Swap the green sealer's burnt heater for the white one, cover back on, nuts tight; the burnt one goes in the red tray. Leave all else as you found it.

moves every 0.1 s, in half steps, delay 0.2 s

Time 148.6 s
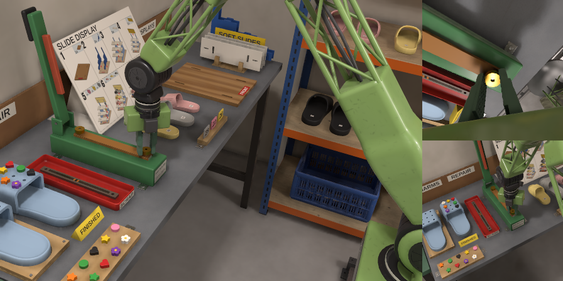C533 R472693525500600500595500530024e535538494

R498502499500582500500
R498502499500584500500
R498502499500584500500
R498502499500584500500
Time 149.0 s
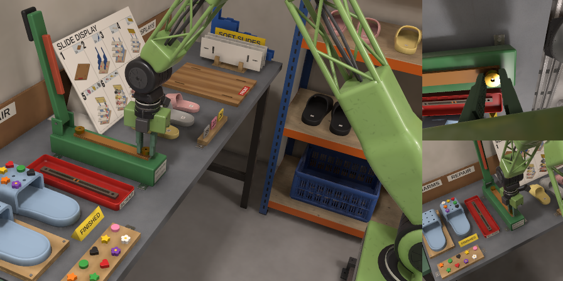C533 R472693525500600500595500470024e535538493

R498502499500584500500
R498502499500582500500
R498502499500582500500
R498502499500584500500
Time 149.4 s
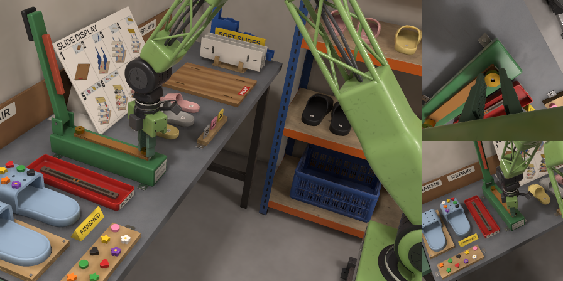C533 R472693525500600500554500416024e535538493

R497502500500584500500
R497502500499584502500
R497502500499582502500
R497502500500582500500
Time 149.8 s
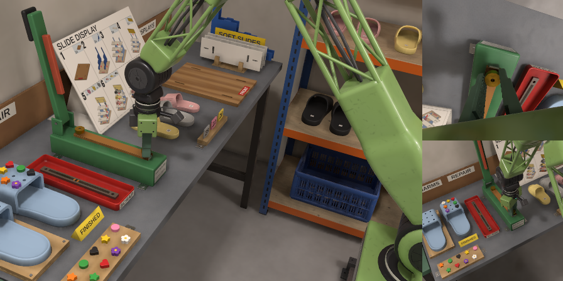C533 R472693525500600500504500400024e535538493

R497502500500584500500
R497502500500584500500
R497502500500584500500
R497502500499584502500
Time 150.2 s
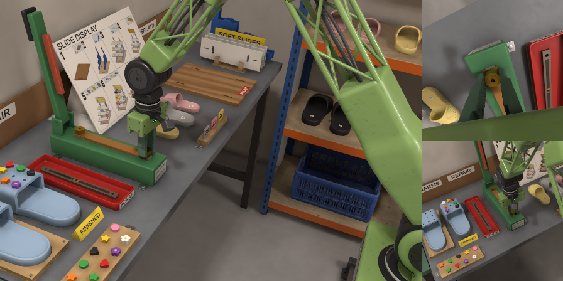C533 R472693525500600500446500416024e535538493

R499502502500582500500
R499502502500582500500
R499502502500584500500
R499502502500584500500
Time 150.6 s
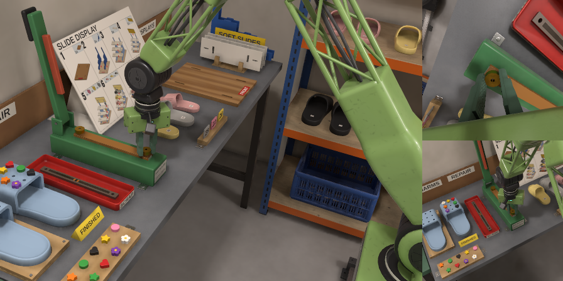C533 R472693525500600500408500461024e535538493

R499502502500584500500
R499502502500584500500
R499502502500582500500
R499502502500582500500
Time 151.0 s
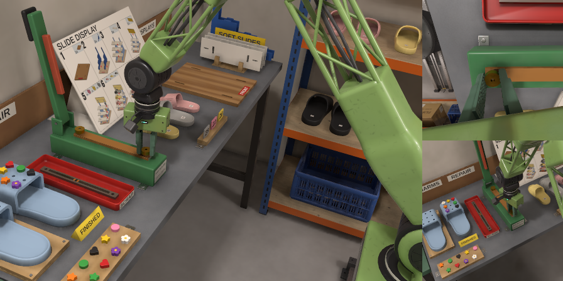C533 R472693525500600500402500521024e535538493

R499502502500584500500
R499502502500584500500
R500502500500584500500
R500504500500584500500
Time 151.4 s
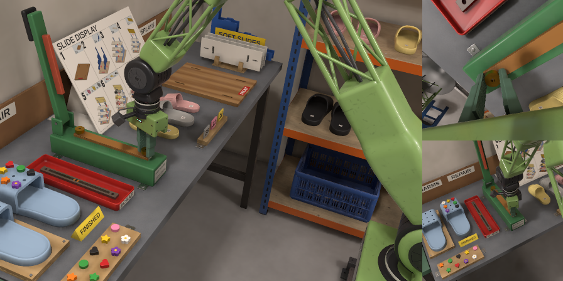C533 R472693525500600500432500573024e535538494

R502504501500582500500
R502504501500582500500
R500504500500574500500
R500504500500544500500
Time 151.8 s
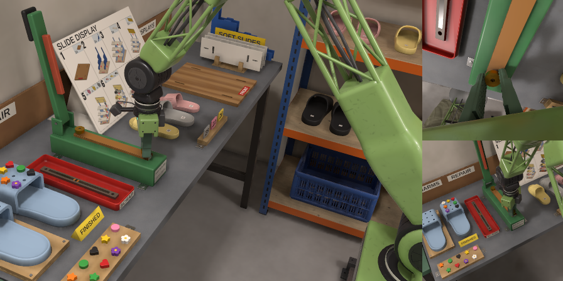C533 R472693525500600500486500599024e535538494

hold
hold
R500502500500466500510
R500502500500432500500
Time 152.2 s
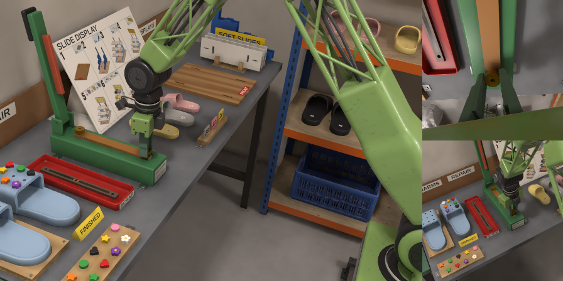C533 R472693525500600500520500598024e535538494

R500502500500418500500
R500498500500416500500
R500498500500416500500
R500500500500418500500
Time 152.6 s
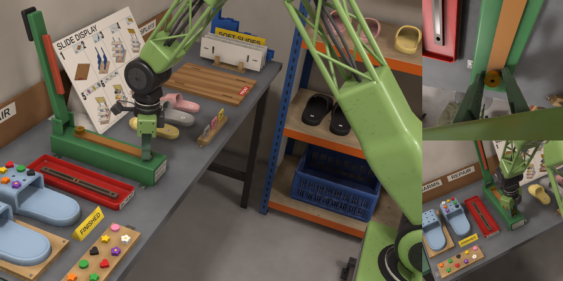C533 R472694525500600500481500598034e535539494

R500500500500418500500
R500500500500418500500
R500500500500418500500
R500500500500416500500
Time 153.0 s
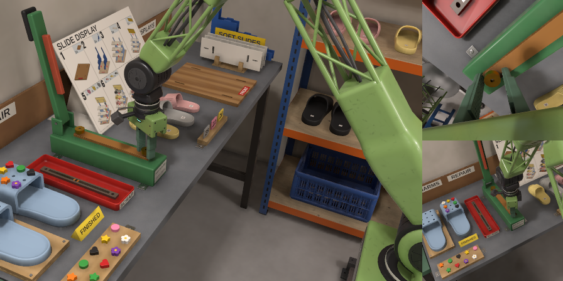C533 R472694525500600500427500569034e535538494

R500500500500416500500
R500500500500418500500
R500500500500418500500
R500500500500416500500
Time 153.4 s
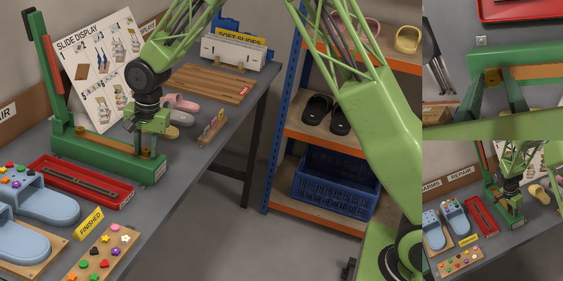C533 R472693525500600500401500514034e535538493

R500500500500416500500
R500500500500418500500
R500500500500418500500
R500500500500418500500
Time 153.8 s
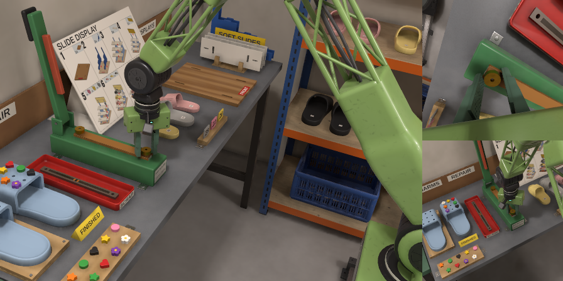C533 R472694525500600500415500447034e535538493

R500500500500416500500
R500500500500416500500
R500500500500418500500
R500500500500418500500
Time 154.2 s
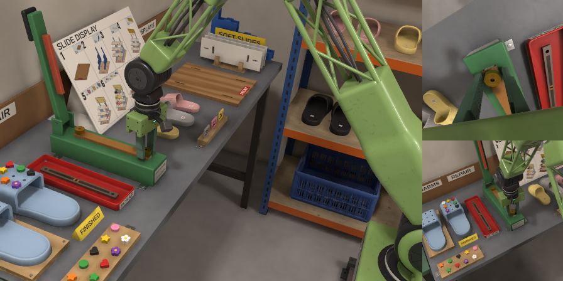C533 R472693525500600500454500411034e535538493

R500500500500418500500
R499500502500416500500
R500500500500416500500
R500500500500418500500
